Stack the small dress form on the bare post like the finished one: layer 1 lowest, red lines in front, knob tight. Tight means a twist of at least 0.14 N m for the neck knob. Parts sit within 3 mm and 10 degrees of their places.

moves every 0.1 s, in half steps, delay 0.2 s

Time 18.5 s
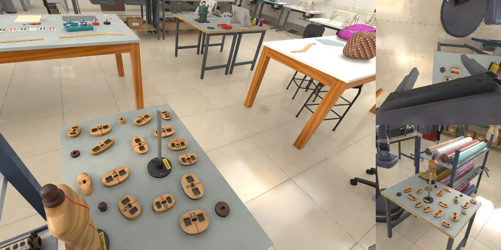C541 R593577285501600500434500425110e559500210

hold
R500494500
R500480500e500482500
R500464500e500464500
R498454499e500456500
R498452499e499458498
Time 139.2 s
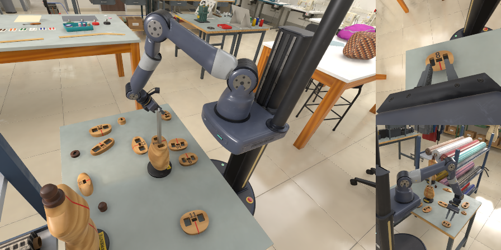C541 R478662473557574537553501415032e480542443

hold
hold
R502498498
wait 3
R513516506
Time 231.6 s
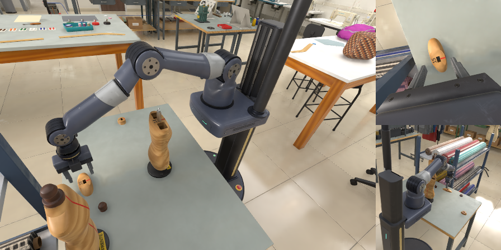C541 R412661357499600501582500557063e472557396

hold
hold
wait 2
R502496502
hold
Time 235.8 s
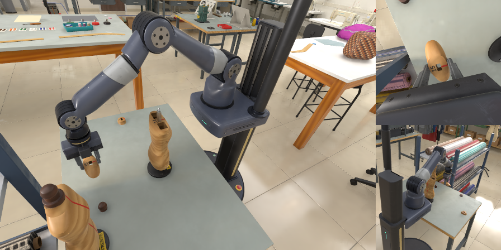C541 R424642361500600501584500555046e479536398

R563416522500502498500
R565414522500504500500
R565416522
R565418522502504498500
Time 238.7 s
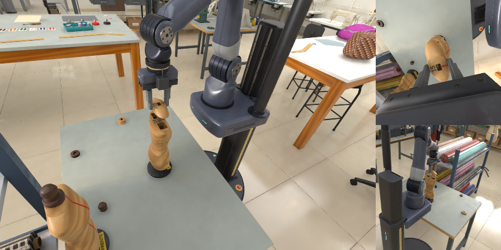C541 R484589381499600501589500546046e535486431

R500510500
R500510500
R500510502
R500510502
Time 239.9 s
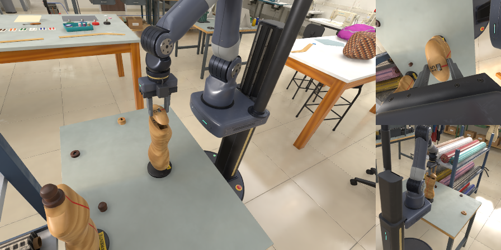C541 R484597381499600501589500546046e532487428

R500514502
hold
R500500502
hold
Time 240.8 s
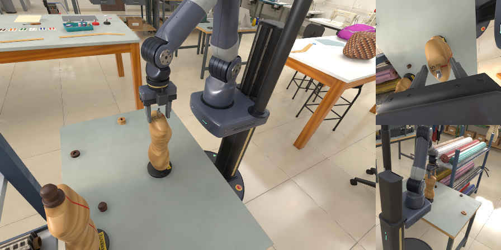C541 R483603381500600501589500546062e528488425

hold
R500494502
R500484502
R500472502
R500456500
R500444500
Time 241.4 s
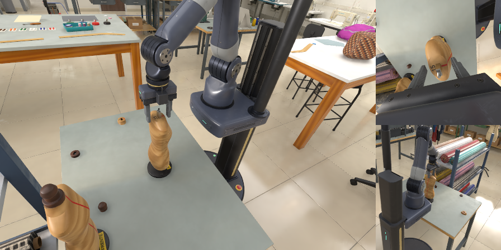C541 R483601381500600501589500546063e529488426

R500444502
R500454502
R500474500
R500492502
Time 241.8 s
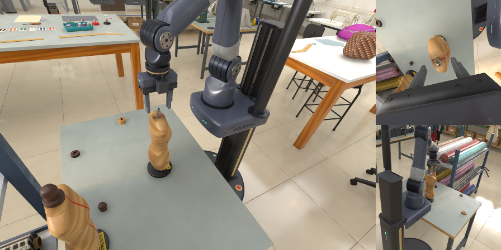C541 R484590381500600501589500546063e534486430

hold
hold
R485496524500500500496
R468494550
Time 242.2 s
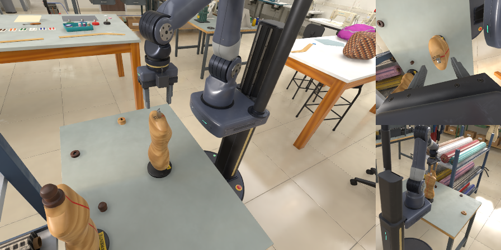C541 R484587381500600501589500546063e535486432

R455506570500502498496
R447524577
R445546572502502500500
R448562563
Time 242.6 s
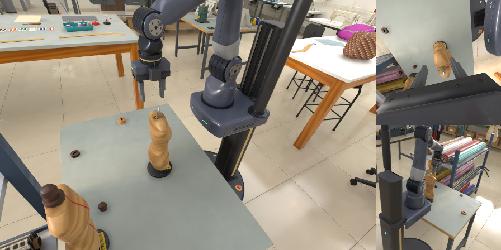C541 R476588393501600501589499546057e535485434

R447570559
R447570561
R448568563502502500500
R448566563
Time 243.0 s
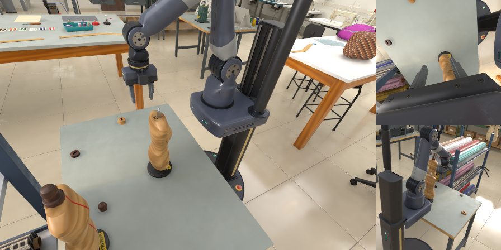C541 R464601406501600501589498545057e524488432

R446562563
R446562563
R448564565
R448566563500502502500
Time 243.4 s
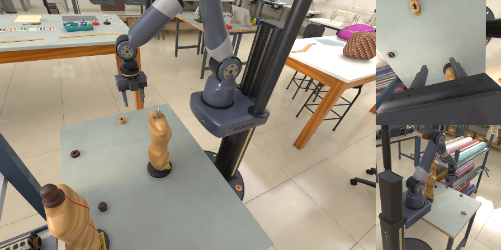C541 R453615420502600502590497544057e508494433

R450566563
R452566563
R452566563500500502500
R452566563
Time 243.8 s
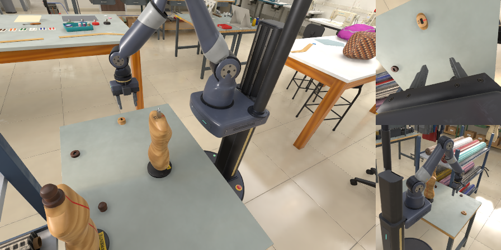C541 R441630434502600502590498544057e492503437

R450566563
R450566563500502502500
R453568560499502504500
R461570555
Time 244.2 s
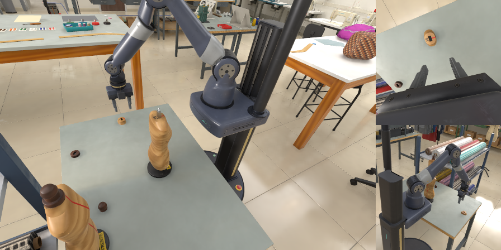C541 R430645448502600501590498543057e479515445

R476562535
R490550515
R497528504
hold
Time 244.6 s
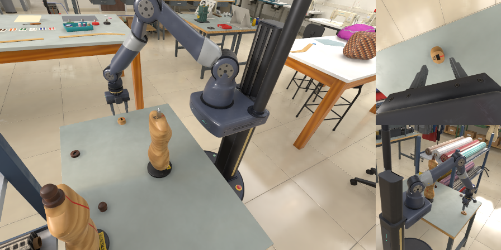C541 R423659458501600500590499543057e469529452

hold
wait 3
R504498499
hold
hold
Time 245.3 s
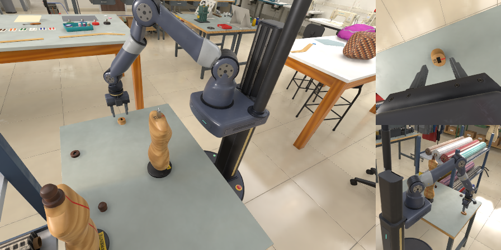C541 R422662458500600501590500543057e468532453

R502498500
hold
R502502500
R500520500
R500538500
R500546500
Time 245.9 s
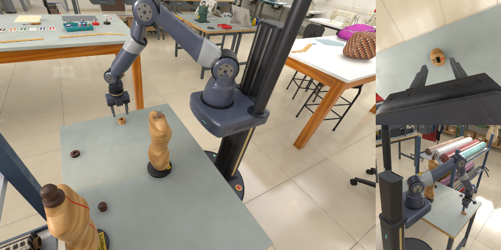C541 R423662458500600501590499543057e468532453

R500542500
R502524500
hold
hold
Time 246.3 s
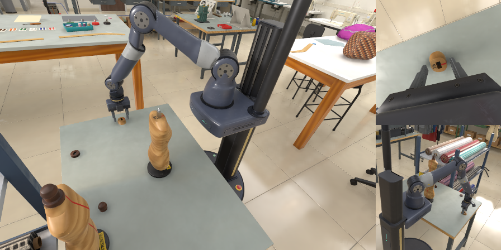C541 R422671458500600501590499543057e464539453

R500498500500500502496
hold
R502498500500500500496
hold
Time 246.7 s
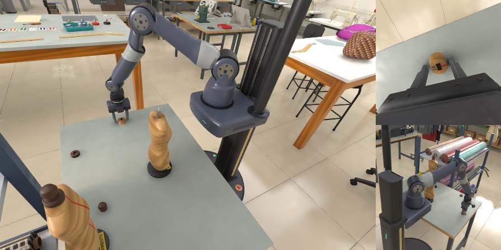C541 R422672458500600501590500543053e464540453

R502498500500500500496
hold
R502498500500500500496
hold
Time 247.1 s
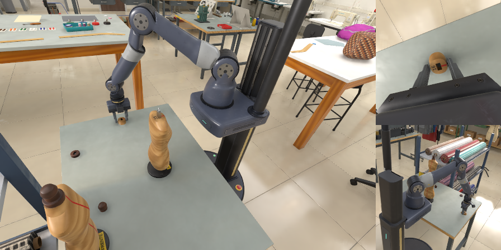C541 R422672458500600501590500543047e464540453

R502500502500500500496
hold
hold
R500498500500500500496
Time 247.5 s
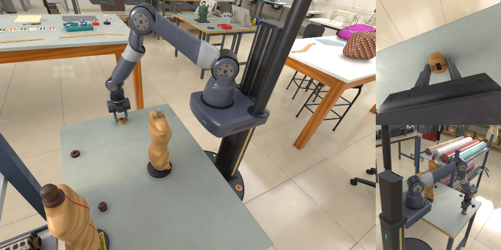C541 R422672458500600501590500543041e464540453

hold
R502494500
R502488500
R502472500
R504454498
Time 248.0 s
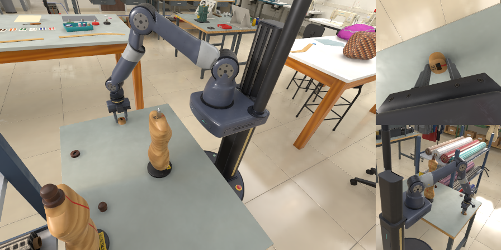C541 R422671458500600501590500543041e464540453

R514432480
R525418460
R535414445
R542422438500498498500
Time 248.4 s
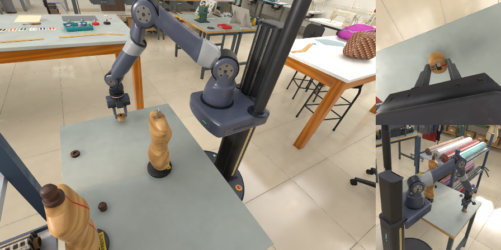C541 R423662456500600501590500543041e468532451

R546424436
R546424436
R546424436500500498500
R544424436
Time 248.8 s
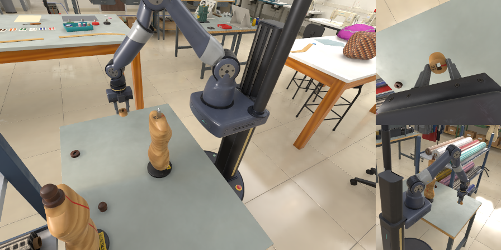C541 R432644443500600501590500544041e479515443

R546424436
R546426436
R548426435
R548428435500498498500
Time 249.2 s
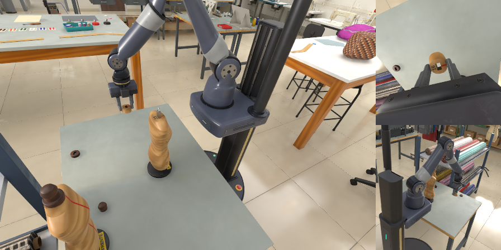C541 R442628429500600501590499544041e493503436

R548426435498498500500
R548426435498498500500
R548428435
R548426435
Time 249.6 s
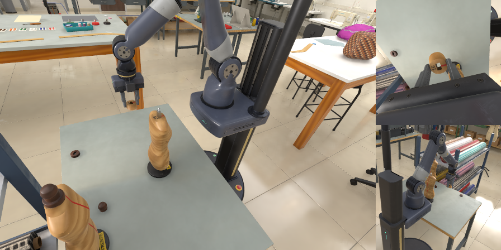C541 R452612414500600501590499544041e509493432

R548426437498498500500
R548428437
R554434437
R564444435
